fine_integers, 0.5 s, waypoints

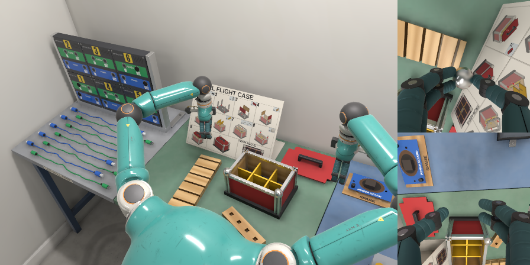R 498 -269 248, 0 0 -100, -100 0 0, 45, tips 0 -32 145, 12 30 146, -12 30 147. L 575 284 157, -3 -1 -100, 95 33 -3, 22, tips 0 21 145, 12 -19 146, -12 -19 146. Base. Camera -337 -371 1124, 60 47 -65, 52 -84 -12
49764,-26867,24762,22167,-22198,-3,4479,0,-3160,14513,1151,3022,14649,-1152,3035,14671,57456,28446,15682,-18148,-25435,351,2242,0,2051,14482,1151,-1921,14641,-1152,-1881,14610,0,0,0

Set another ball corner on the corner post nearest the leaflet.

49776,-26868,24747,22171,-22200,-9,4506,0,-3096,14496,1151,3054,14639,-1152,3011,14660,57628,15955,15964,-21527,-22580,264,761,0,43,13597,1152,-224,14039,-1152,-361,14030,-2,4,0
